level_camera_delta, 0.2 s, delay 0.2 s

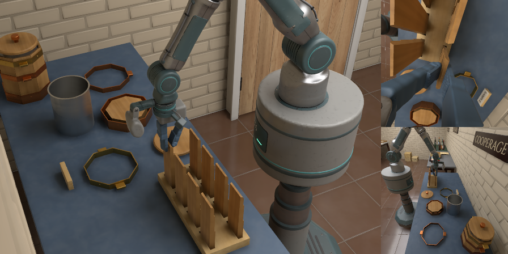R -79 1062 1214, -1 100 1, -91 0 -42, 8. Base. Camera 1247, 0 63 77, 100 1 0

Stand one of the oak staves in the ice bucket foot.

R488449529500493500492 B500500500
